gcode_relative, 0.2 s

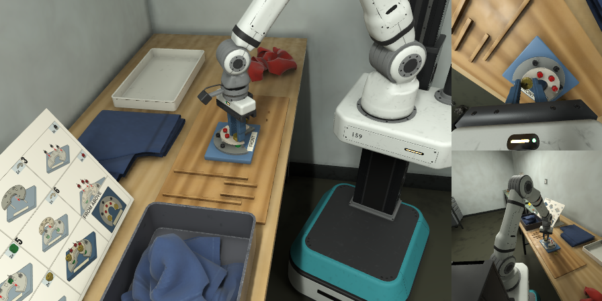R 402 -302 75, 0 0 -100, -36 -93 0, 24. Base. Camera 1149 189 721, -64 -46 -62, -54 84 -6

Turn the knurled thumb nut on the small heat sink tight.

G91 G1 X0.0 Y-0.5 Z-0.1 A-0.2 B-0.1 C-25.5 S0.0
